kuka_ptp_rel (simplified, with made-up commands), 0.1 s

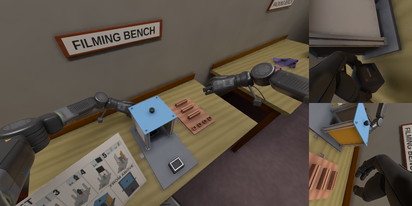R joints 91 65 -99 84 135 -46 -112, 550 -315 271, 60 9 -79, -12 99 2, 18, tips 15 30 124, 24 63 125, 6 64 125, -10 40 66, -21 39 60. L joints 63 33 -85 59 130 -43 -133, 588 123 89, 59 -26 -77, 41 91 0, 53, tips 16 -9 125, 24 -77 126, 6 -77 125, -9 -40 60, -21 -40 54. Torso joints 380. Base. Head -2 46. Camera 74 -4 693, 69 -2 -72, -4 -100 0

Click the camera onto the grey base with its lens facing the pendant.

L: PTP_REL {A1 0.08, A2 -0.10, A3 0.08, A4 -0.14, A5 -0.08, A6 -0.13, A7 0.10}
L: GRIP(38.1)
